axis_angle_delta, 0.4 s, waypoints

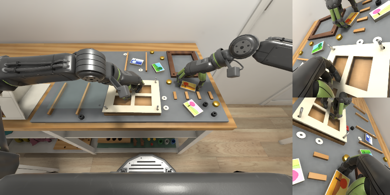R 439 -193 30, -1 0 -100, 37 93 -1, 63, tips 15 6 125, 24 85 126, 6 84 126, -10 40 66, -22 39 60. L 381 53 32, -1 2 -100, -69 72 3, 13, tips 17 -27 107, 17 -66 108, 6 -45 63, -10 -43 56, -22 -42 51. Base. Head 0 54. Camera 95 -1 409, 59 0 -81, 0 -100 0

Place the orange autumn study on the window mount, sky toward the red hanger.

right position: 0.0 0.1 0.5; rotation: 0.07 0.11 0.99 0.3; gripper: 4.7; thumb: 0.0 1.2 0.0; index: 0.0 -0.5 0.0; middle: 0.0 -0.6 -0.1; ring: 0.0 0.0 -0.3; little: 0.1 0.0 -0.3
left position: 0.0 0.1 -1.0; rotation: -0.67 -0.71 0.22 0.1; gripper: 0.0; thumb: 0.0 -0.2 -0.1; index: 0.1 0.4 -0.2; middle: 0.0 0.0 0.1; ring: 0.0 0.0 0.0; little: 0.0 0.0 0.0
head: 0.1 0.0
